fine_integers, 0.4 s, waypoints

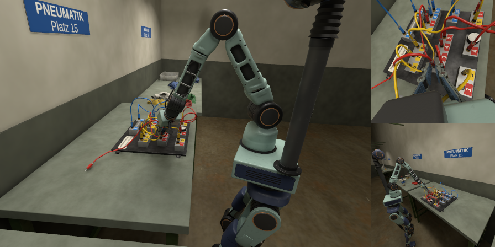R 522 -50 983, 50 -43 -75, -65 -76 0, 12. Base. Camera 22 830 1445, 35 -86 -38, -92 -40 4
52202,-5042,98274,25596,-9479,9722,1217,0,0,0

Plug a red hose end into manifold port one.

52250,-5112,97301,25670,-9526,9660,0,-1,5,2
